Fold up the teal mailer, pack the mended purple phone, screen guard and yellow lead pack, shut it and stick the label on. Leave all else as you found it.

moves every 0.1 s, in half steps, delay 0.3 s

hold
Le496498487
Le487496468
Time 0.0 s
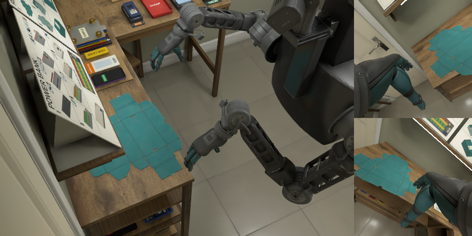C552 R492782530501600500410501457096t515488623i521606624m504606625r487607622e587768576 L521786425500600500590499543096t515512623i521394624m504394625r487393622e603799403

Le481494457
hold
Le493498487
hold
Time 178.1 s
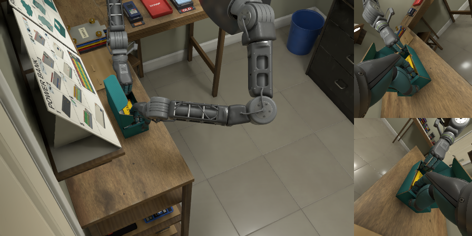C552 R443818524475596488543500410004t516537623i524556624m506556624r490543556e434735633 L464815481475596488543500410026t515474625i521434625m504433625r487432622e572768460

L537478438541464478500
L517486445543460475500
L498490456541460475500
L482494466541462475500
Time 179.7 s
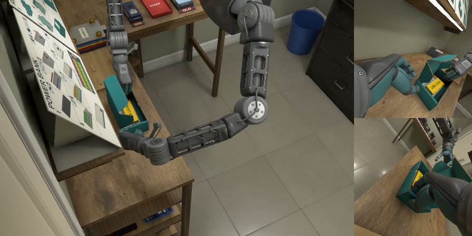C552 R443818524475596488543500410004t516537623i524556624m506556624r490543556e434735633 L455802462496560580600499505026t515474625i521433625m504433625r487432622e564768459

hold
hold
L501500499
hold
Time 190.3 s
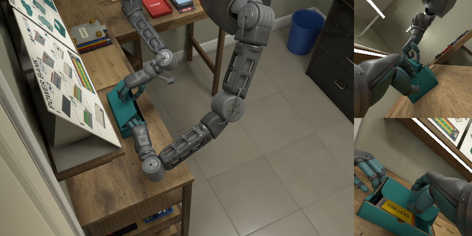C552 R452802501463591484416459464027t515527624i523569625m506570625r490541562e449747597 L459816473461563567515576437027t515474624i521432625m504432625r487431622e546780474

R519532510491500524500e524558504
R520530511495500514500e520550508 L501504501497498497500
R513516507501500496500e509528511 L508482486489494492500
R507504504508500480500t500504499i500498499m500498499 L515458470480490486500i500503499r500504500
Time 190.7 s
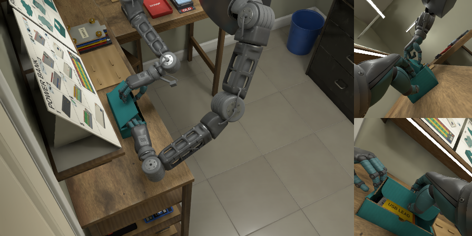C552 R454804501454586480420450466027t515527624i523569625m506569625r490541562e451751597 L459816473461563567515576437027t515474624i521432625m504432625r487431622e546779474

R504496501512500473500t500502500i500498500m500498500 L511454472478482482500i500499500r500500499e565488471
R504496501512500473500t500499500i499500500m500499500 L503468486483476481500i500497501m500499500e563492478
R506496503512500473500 L499480499485474480500r500498500
R509498503512500473500 L496482499485474480500m500501500r500500501
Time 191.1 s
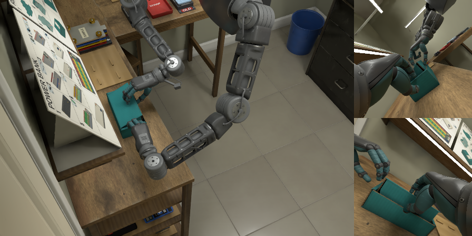C552 R456807503455587480420451466032t515525624i524572625m506573625r490541562e453757599 L461813470463570561522570432025t515474624i521436625m504433625r487432622e552779471

R510506504510500479500t500497500i500502500m500501499 L494482497485474480500t500499500m500501500r500501500
R513516507505500489500t500496500i501504500m500502499 L494482497485474480500
R516524507503500494500t500496500 L494484500485474480500
R516526507t500495500i500503499m500501499r500500501 L494484500485474480500i500501500
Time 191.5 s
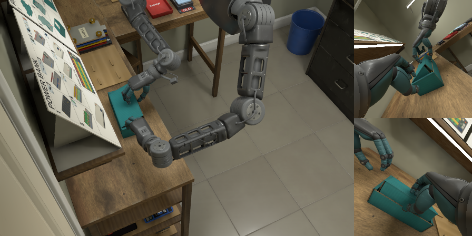C552 R458806503473596489412471462034t515525624i523572625m506574626r490541562e452757600 L461807467465583544545556430027t515474624i521433626m504432625r487432622e564777467

R513524507499500501500i500502499r500499502 L493482499485472480500
R510524504497500506500t500497500i500502500r500499503 L491482497485472480500
R507522504m500497500e503502497 L493484499487474482500
R506518503i500500501m500496500 L493484499487476482500
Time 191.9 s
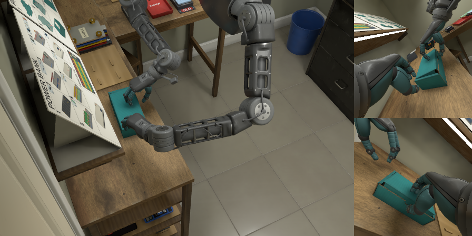C552 R461810504479597491411477462043t515520624i524577625m506579625r490541562e452759601 L459804466471592527565540435025t515473624i521433626m504433625r487433621e571773464

R501510501i500499500m500496500r500500501 L496490499493484487500
Ri500498500m500495500
Rm500495501
hold
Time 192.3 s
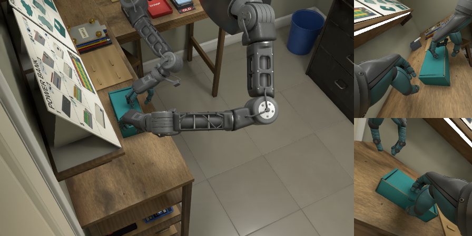C552 R462813505476596489411474462047t515517624i524579625m506580625r490540565e453760601 L458801465481597512582523447025t515473624i521433626m504433625r487433621e572768460

hold
Rm500495500
L503502503
Rm500494500
L503502503
hold
Ri500501500
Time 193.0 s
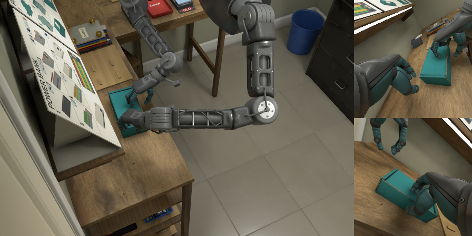C552 R462813505475596489411473462046t515517624i524578625m506579625r490540566e453760601 L458800464483598511583521449025t515473624i521433626m504433625r487433621e572768459

Rm500493500 L501500501
R504488507499500501500t500498500i500502500m500494501 L499500510
R505446515496502510500i500500501 L492500526
R482428536493502516500t501500500i500498500m499500500 L487502540500502500500
R445454566495498511500m500503500e449470570 L482500541
R418484591496494507500t500502500m500500499e440468606 L482502541500502500500
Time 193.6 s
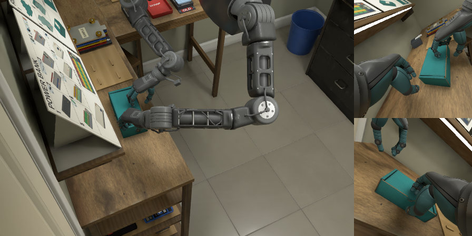C552 R463811506474596489412471462045t515516624i524579625m506574626r490540566e453760601 L458800466483598511583521449025t515473624i521433626m504433625r487433621e573768459

R411496598497492506500t500506500i500497500m500497499r500500499e446468623 L482502544
R414500595497490506500t500503500i500498500m500497499r500501500e460470628 L485502541500502500500
R415500594497490506500t501512498i499493499m500494498r500500498e471468631 L485500538
R414500595499490504500t500502500i500498500m500499500r500500501e484464632 L488502530500502500500e489504503
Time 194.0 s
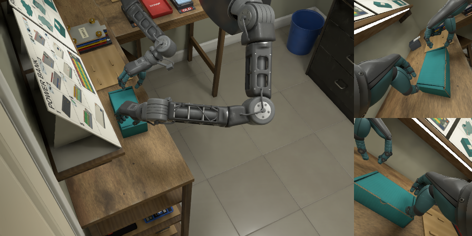C552 R450802521466593484415463462043t515517624i524576625m506575625r490540566e444754614 L454801475483598511583521447025t515473624i521433626m504433625r487433621e570770461

R414500595497490503500t500508499i500496500m500496500r500500499e497462630 L495502517e496498499
R414500595496492504500t499499501i501500500m500501501r500500501e508462627
R414500595497492506500t500505500i500497500m500497500r500500499e519464621
R414500595499490504500t500497501i500499500m500501501r500500501e529464614
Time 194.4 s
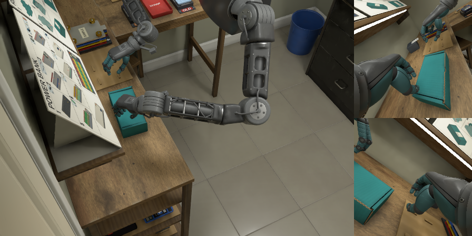C552 R431802541464591480420459456031t516525623i523572625m506570624r490540565e437747643 L451801482483598511582520446025t515473624i521433626m504433625r487433621e567771462

R413500594497490503500e537468605
R414500595496490504500t500497500i500499500m500500501e543472594
R415500594497490506500m500499500e545478583
R415500594497492506500t500503499e544480570
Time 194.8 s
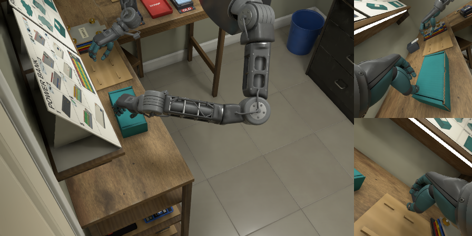C552 R412802561463589475425455451028t515526624i524569625m506569625r490540565e441739669 L452801483483598511582521446025t515473624i521433626m504433625r487433621e567771462

R414500595496492504500t500510498i500497499m500496498r500500498e542482560
R433500575497492503500t500503500i500499500m500498499r500499500
R468500536t501509498i499495499m500494498r500500498
Rt500499500i500500501m500499500r500500501
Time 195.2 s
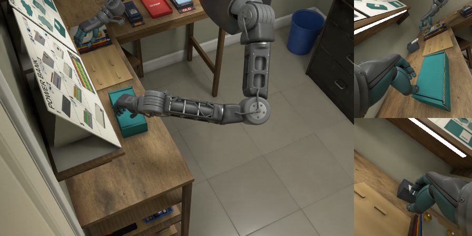C552 R393802581461587471430451448027t515526624i524568625m506569625r490541566e450733687 L452801482483598511582521446025t515473624i521433626m504433625r487433621e567771462

Rt500495502m500502502
Rt499493502m500503502
Ri500501500
hold
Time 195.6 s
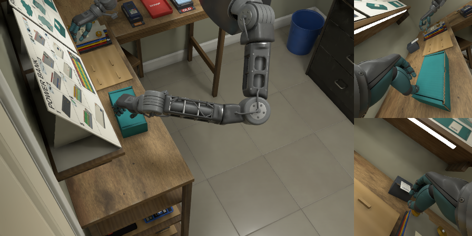C552 R387802588461587469432450446018t516532623i523566625m506565624r490540565e455732693 L452801482483598511582520446025t515473624i521433626m504433625r487433621e567771462

L499500499
hold
hold
hold
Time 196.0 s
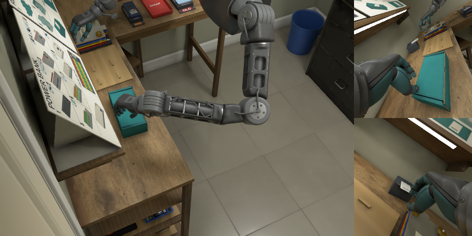C552 R387802588461587469432450446025t515527624i523567625m506567626r490540566e454732692 L452801482483598511582520446025t515473624i521433626m504433625r487433621e567771462

R490508490489508503500
R481516482477516506500
R477520478473520508500
R477518478475520509500i500499500
R477516478475520509500
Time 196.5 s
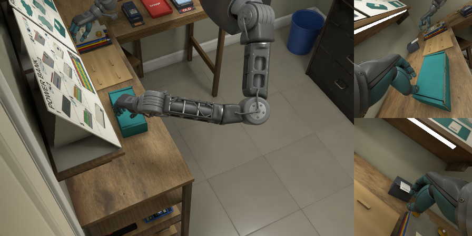C552 R386802587460585467431448449025t515527624i523567625m506567626r490540566e454733692 L451801483483598511582521446025t515473624i521433626m504433625r487433621e566771462

R477516478473520508500t500502500m500499500
R475518474475518506500t500501500
R473516471479516505500t500501500
R473510471487512504500e484522456
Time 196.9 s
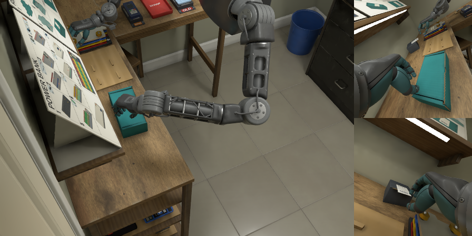C552 R381806582450575458429436471025t515527624i523567625m506567626r490540566e451742685 L451801482483598511582520446025t515473624i521433626m504433625r487433621e566771462

R475504474494506503500t500501500m500499500
R476500476i500499500
R477500478
R487500485
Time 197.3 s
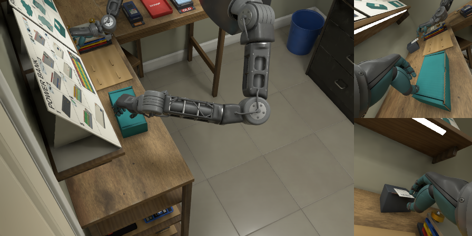C552 R375809576442566453429431490023t515528624i523566625m506566626r490540566e448750676 L451801482483598511582520446025t515473624i521433626m504433625r487433621e566771462

hold
R500500500
Rt500504500i500495500m500495500
hold
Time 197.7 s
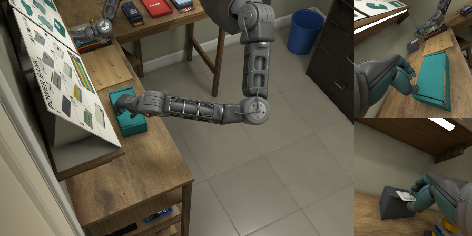C552 R370808571441566453429430491022t515529624i523565625m506565626r490540566e446751671 L451801482483598511582520446025t515473624i521433626m504433625r487433621e566771462

Rt500504500i500495500m500494500
Rt500504500i500495500m500494500
Rt500504500i500495500m500494500
Rt499500500i500495500m500499499
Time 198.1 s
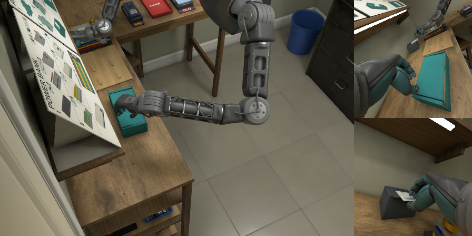C552 R370808571441566453429430491015t515531624i523562625m506561626r490540566e446751671 L451801482483598511582521446025t515473624i521433626m504433625r487433621e566771462

Ri500494500
Ri500494500
Rt501507499i500499499m500496499
Rt501511497i499499498m500494498r500500497
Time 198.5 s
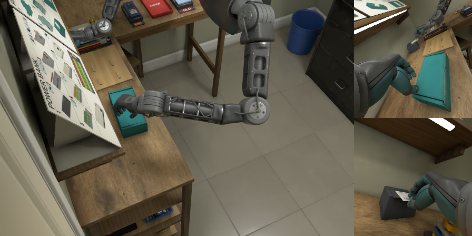C552 R370808571441566453429430491009t515533625i524556626m506558626r490540566e446751671 L451801482483598511582521446025t515473624i521433626m504433625r487433621e566771462

R500498500
R501488501r500500497
R506476506r500500497
R517468519m499493498
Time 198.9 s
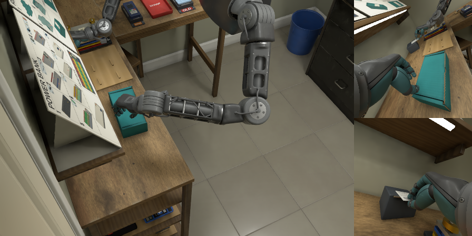C552 R370808571441566453429430491005t515534625i523551625m506558626r490540565e446751671 L451801482483598511582521446025t515473624i521433626m504433625r487433621e566771462

R530464535r500500497
R538464542t500501500m500500501r500501497
R536466538i500498499e518472545
R522480521i500497499r500501499e510480527
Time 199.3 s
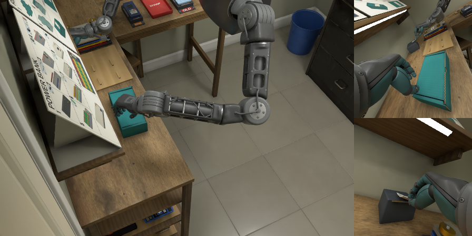C552 R372804573441566453429430491000t515540623i523552624m506554624r490540561e447749675 L451801482483598511582521446025t515473624i521433626m504433625r487433621e566771462

R507494507t500503499m500499499r500501499
R501500499m500498499
hold
R504496499t500504499
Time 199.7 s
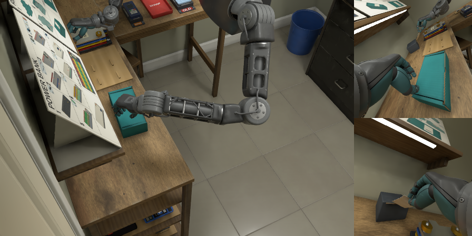C552 R379797581441566453429430491000t515540623i523552624m506554625r490541558e451744684 L451801482483598512582521446025t515473624i521433626m504433625r487433621e566771462

R523484497i499497499
R545472488499502501500r500501499
R563478461501504504500m500498499 L500500500
R574492432504506507500t501505499e478526454
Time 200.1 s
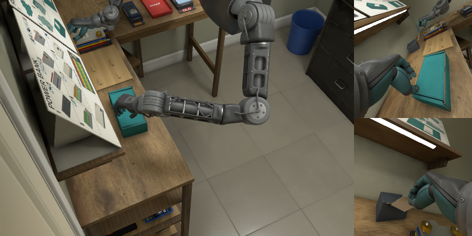C552 R379797580441566453429430491000t515540623i524552624m506554625r490542557e451744684 L451801482483598511582520446025t515473624i521433626m504433625r487433621e566771462

R578500414506508508500e470538430
R578504411506510508500i499496499e472548414
R579508412506510508500r500500499e478554404
R578508414506510508500t500505498m500497499e485554400
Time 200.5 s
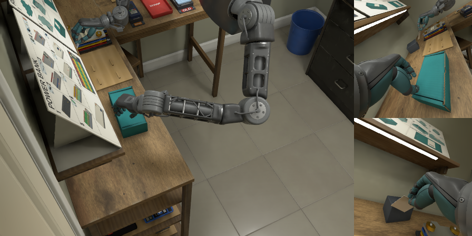C552 R392793573438565455431428492000t515540623i523551624m506554625r490543556e449746681 L451801483483598511582521446025t515473624i521433626m504433625r487433621e566771462

R576506412506510508500i499495498e494552394
R578506411506508508500t500506498e502550388
R578506411506508508500e511546385
R576506412506510508500e522544382
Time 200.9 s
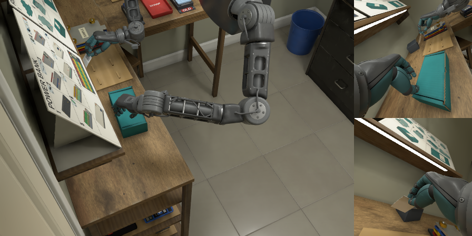C552 R409794554431562463435424494000t515540624i523551625m507554625r490543556e444757661 L451801482483598511582520446025t515473624i521433626m504433625r487433621e566771462

R576506412504510510500t501506498e532538383
R576506412504508510500
R578506414506508508500e563548397
R578506414506508508500e586560408
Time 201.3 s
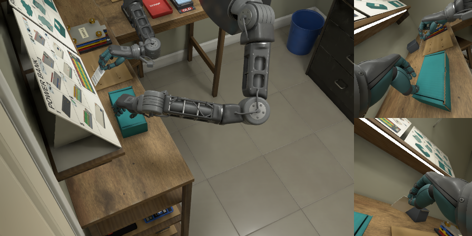C552 R425795536425559471439421495000t515540624i523551624m507553625r490543555e447767636 L451801482483598511582520446025t515473624i521433626m504433625r487433621e566771462

R579508412504508507500e603558413
R573506418504508507500e605544420
R546502450503504506500e568524452
R515500484
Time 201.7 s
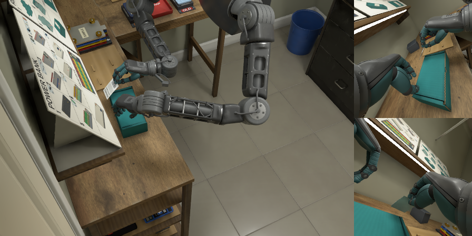C552 R442796517419555479444417496000t515540624i523551624m507553625r490543555e460777613 L451801482483598511582520446025t515473624i521433626m504433625r487433621e566771462

hold
Rm499498500
R501502499 L500500500500502500500
R504510493 L493500510494508497500
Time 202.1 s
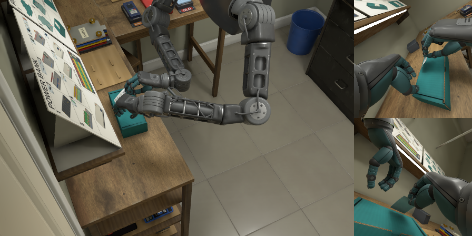C552 R452796506417553483447415496000t515540624i523551624m507553625r490543555e475783602 L452801482483598511582520446025t515473624i521433626m504433625r487433621e566771462

R507516490 L482502522491516495500
R510520496 L478502526490520493500
R511524503e520514502 L478502526489520492500
R514524505e524518507 L479502527489518492500
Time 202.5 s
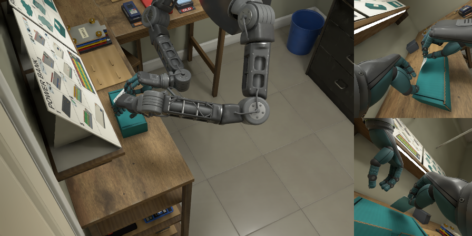C552 R452797506417553483447415496000t515540624i523551624m506553626r490543555e475783602 L451801483484598510580519444025t515473624i521434626m504433625r487433621e565771462

R513526504e523516505 L479502527490520493500
R510524504 L481502526490520493500
R509522503 L479502530490518493500
R506516503 L478516551493510496500
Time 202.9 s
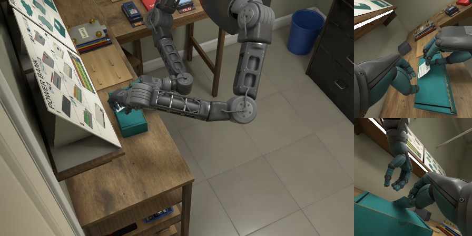C552 R454802506417553483447415496000t515540624i523551624m506553626r490543555e480786602 L446801489491599504572510431025t515473624i521434626m504433625r487433621e554771463

L482530571
L490536557
L498534526
L503532506
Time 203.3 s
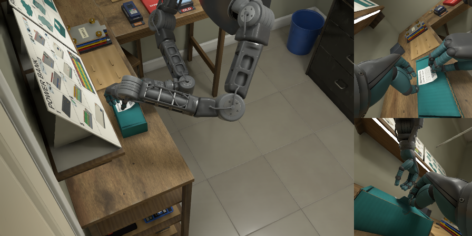C552 R456806506417553483447415497000t515540624i523551624m506553626r490543555e482787602 L442803496495600498563502423025t515473624i521434626m504433625r487433621e545771466

Rt500505499i499496499m500499499 L504530501
R497498500t500502500i500499500 L501520501
R497494500t500499500i500501500m500501500
R497494500t500497500i500504500m500503500 L503512500
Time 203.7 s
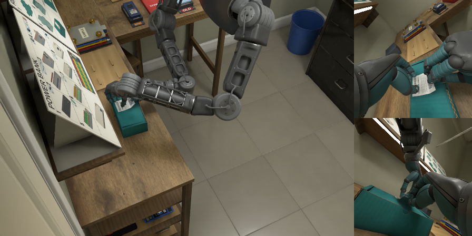C552 R456807506417553483447415496000t515540624i523551624m506553626r490543555e482788602 L441810504495600498564502423025t515473624i521434626m504433625r487433621e544774469

R496494501t500500499i500501499m500500501 L503514500
R496494501t500499499i500502500m500502500 Lt499499501
R497496500t500495500i500507501m500508500r500499501 Li500499500
R497496500t500486500i500515501m500514499r500499505
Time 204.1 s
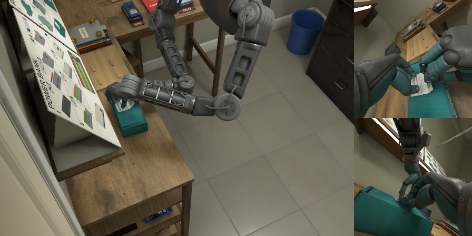C552 R456806506417553483447415496000t515538624i523552624m506554626r490543555e482787602 L441811504495600498563502423025t515474624i521434625m504433625r487433621e544774470

R499494501t500490501i500508501m500506500r500499505 Lt499499500
R510496507t501486500i501509500m500506500r500499505
R523498511t501489500m500504500r500499505
R534496514t501492499r500499505 Lt498499500
